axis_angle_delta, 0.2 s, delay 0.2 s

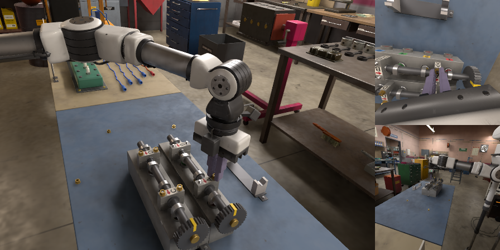R 714 -446 126, 0 0 -100, 14 -99 0, 10. Base. Camera 357 -745 530, 56 64 -52, 77 -63 6

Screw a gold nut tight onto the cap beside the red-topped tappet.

position: 0.0 0.1 0.0; rotation: 0.00 0.01 -1.00 4.7; gripper: 3.1
base: 0.0 0.0 0.0
